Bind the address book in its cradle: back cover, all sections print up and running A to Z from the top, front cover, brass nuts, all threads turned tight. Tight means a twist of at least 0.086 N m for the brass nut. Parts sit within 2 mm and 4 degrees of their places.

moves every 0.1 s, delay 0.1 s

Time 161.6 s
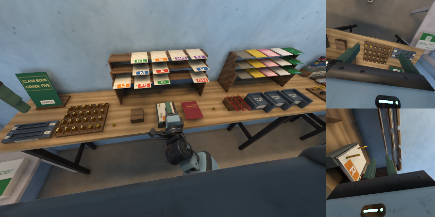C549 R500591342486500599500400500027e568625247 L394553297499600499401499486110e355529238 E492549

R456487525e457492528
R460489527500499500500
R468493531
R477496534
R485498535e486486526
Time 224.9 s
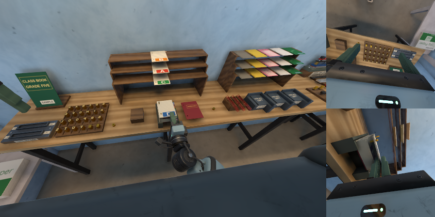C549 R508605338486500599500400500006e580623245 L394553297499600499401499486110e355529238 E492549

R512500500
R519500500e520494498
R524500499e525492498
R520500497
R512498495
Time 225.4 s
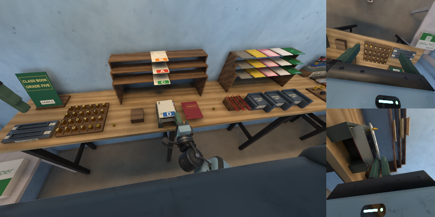C549 R515605338486500599500400500006e588620244 L394553297500600499401499486110e355529238 E492549

R504489496
R498481498500500500521
R493476505
R488475514500499500500e486501524
R483478527e480499534
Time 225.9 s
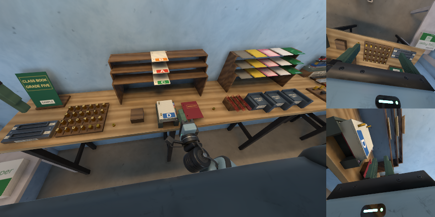C549 R517598337486500599500400500026e589620245 L394553297499600499401499486110e355529238 E492549

R479482537e473498538
R477484542e471496539
R478485543e472493538
R482488541e477491534
R486493538e482490529
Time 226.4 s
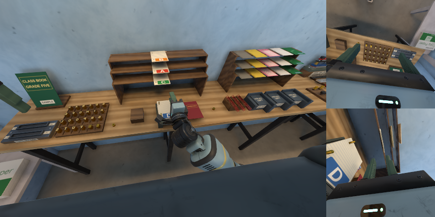C549 R507588356485500599500400500027e575618265 L394553297499600499401499486110e355529238 E492549

R489496537e485489524
R492498534e488489521
R495499526e492492515
R498501517e495496509
R499500508e498497505
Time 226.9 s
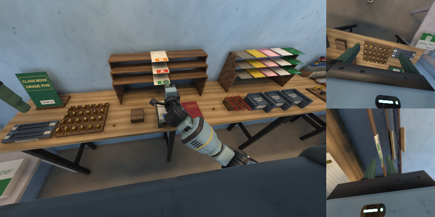C549 R501585374485500599500400500027e568613277 L394553297499600499401499486110e355529238 E492549

R500500502
hold
hold
hold
hold
R500500500500500500472
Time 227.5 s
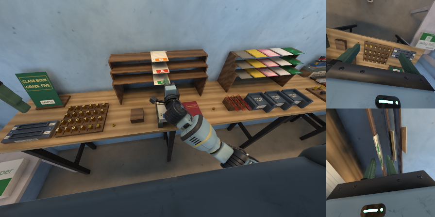C549 R501585376485500599500400500027e567612279 L394553297499600499401499486110e355529238 E492549

hold
hold
hold
hold
hold
R500498499
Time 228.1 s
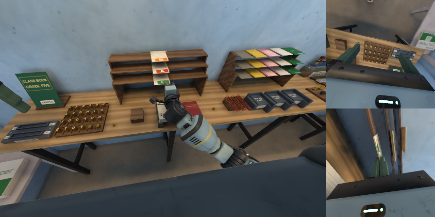C549 R501585377485500599500400500001e567612279 L394553297499600499401499486110e355529238 E492549

R500493497
R501490491
R503493483
R505497471e509508486
R507498460e513510479
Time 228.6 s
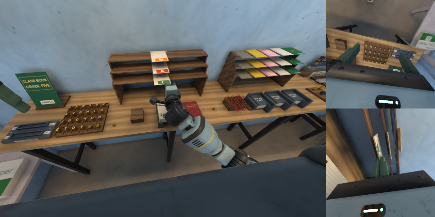C549 R502582371485501599500400501001e568613277 L394553297500600499401499486110e355529238 E492549

R509499452e514512474
R509499449e513512470
R508501454e511511472
R507501462e509508475
R505505472e508506480
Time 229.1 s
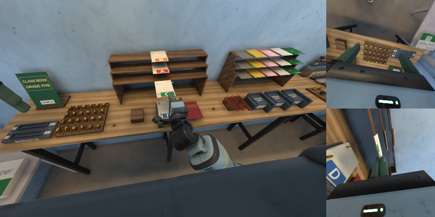C549 R506582348485500599500400500001e575619264 L394553297500600499401499486110e355529238 E492549

R503506484
R502513491
R501522494
R500528495e507503484
R500531496e508502486
